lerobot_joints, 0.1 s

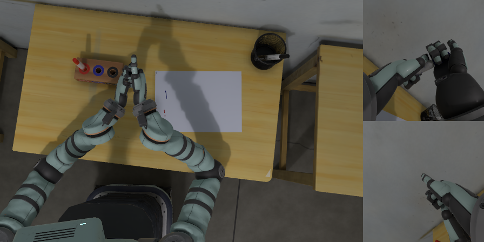R joints 53 27 -13 124 33 -66 145, 589 -61 356, 43 89 18, 90 -42 -10, 0, tips 54 80 67, 19 40 48, 4 38 45. L joints 57 0 -29 102 9 -54 138, 583 -146 285, 30 -95 11, -95 -29 10, 0, tips 54 -70 67, 19 -33 46, 4 -35 41. Torso joints 147. Base. Camera 362 -246 1398, 9 1 -100, 3 -100 0
{"right_j1.pos": 53.4, "right_j2.pos": 27.4, "right_j3.pos": -12.6, "right_j4.pos": 124.2, "right_j5.pos": 33.4, "right_j6.pos": -66.0, "right_j7.pos": 144.7, "right_grip.pos": 0, "right_thumb_x.pos": 54.2, "right_thumb_y.pos": 79.9, "right_thumb_z.pos": 66.8, "right_index_x.pos": 19.4, "right_index_y.pos": 39.7, "right_index_z.pos": 48.0, "right_middle_x.pos": 4.3, "right_middle_y.pos": 38.3, "right_middle_z.pos": 45.1, "left_j1.pos": 57.2, "left_j2.pos": 0.3, "left_j3.pos": -28.6, "left_j4.pos": 102.4, "left_j5.pos": 8.9, "left_j6.pos": -54.1, "left_j7.pos": 137.7, "left_grip.pos": 0, "left_thumb_x.pos": 54.2, "left_thumb_y.pos": -70.5, "left_thumb_z.pos": 67.2, "left_index_x.pos": 18.9, "left_index_y.pos": -33.2, "left_index_z.pos": 45.6, "left_middle_x.pos": 4.0, "left_middle_y.pos": -35.1, "left_middle_z.pos": 40.9, "t1.pos": 147.0, "forward.pos": 0.0, "left.pos": 0.0, "turn_left.pos": 0.0}

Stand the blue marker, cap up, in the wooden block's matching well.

{"right_j1.pos": 52.2, "right_j2.pos": 26.5, "right_j3.pos": -12.9, "right_j4.pos": 124.1, "right_j5.pos": 31.7, "right_j6.pos": -64.2, "right_j7.pos": 144.5, "right_grip.pos": 0, "right_thumb_x.pos": 54.1, "right_thumb_y.pos": 80.0, "right_thumb_z.pos": 66.8, "right_index_x.pos": 19.4, "right_index_y.pos": 43.3, "right_index_z.pos": 45.8, "right_middle_x.pos": 3.9, "right_middle_y.pos": 42.8, "right_middle_z.pos": 43.1, "left_j1.pos": 58.1, "left_j2.pos": 0.1, "left_j3.pos": -28.5, "left_j4.pos": 102.5, "left_j5.pos": 10.0, "left_j6.pos": -55.9, "left_j7.pos": 137.4, "left_grip.pos": 0, "left_thumb_x.pos": 55.2, "left_thumb_y.pos": -67.5, "left_thumb_z.pos": 70.0, "left_index_x.pos": 19.8, "left_index_y.pos": -37.8, "left_index_z.pos": 43.2, "left_middle_x.pos": 3.9, "left_middle_y.pos": -37.2, "left_middle_z.pos": 40.6, "t1.pos": 147.0, "forward.pos": 0.0, "left.pos": 0.0, "turn_left.pos": 0.0}
